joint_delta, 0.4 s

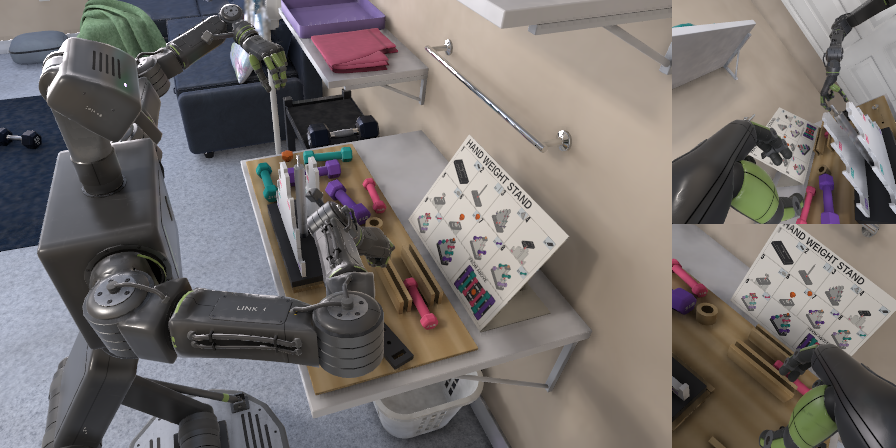R joints 96 30 -103 114 53 -64 87, 477 -15 168, -2 14 -99, 98 19 0, 68, tips 15 5 124, 23 88 125, 6 88 125, -9 40 66, -21 39 60. L joints 116 85 -99 60 149 -96 -76, 398 508 360, 21 -42 -88, -40 79 -47, 42, tips 15 -18 124, 24 -75 125, 6 -75 125, -10 -40 66, -21 -39 60. Torso joints 455. Base. Camera 196 -733 953, 22 72 -66, 96 -29 -1

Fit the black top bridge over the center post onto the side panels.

R471603433500440576398501t500500500i500500500m500500500r500500500l500500500 L513499486498501499500499t500500500i500500500m500500500r500500500l500500499 T499 B500500500
